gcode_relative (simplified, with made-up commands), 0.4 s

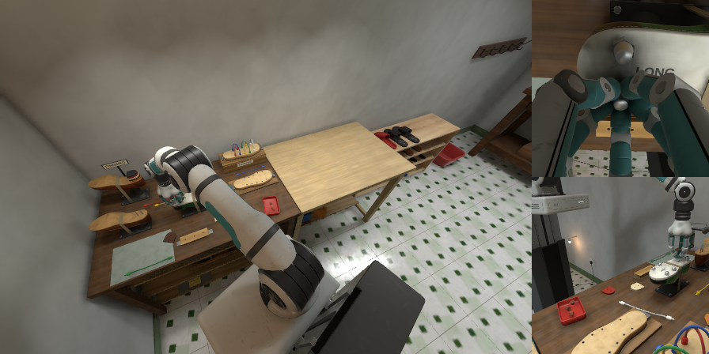R 739 76 135, 0 0 -100, -94 -34 0, 11, tips 0 -13 146, 12 -4 147, 8 11 147, -8 11 147, -12 -4 147. Base. Camera 2 134 978, 49 -45 -75, -68 -74 0

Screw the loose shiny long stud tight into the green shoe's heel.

G91 G1 X0.1 Y0.1 Z1.8 A0.2 B-0.1 C32.9 S14.9
M100 (thumb) 0.0 -2.4 0.2
M100 (index) 2.6 -1.2 0.4
M100 (middle) 2.7 1.9 0.5
M100 (ring) -1.5 3.2 -0.3
M100 (little) -2.4 -1.3 0.3
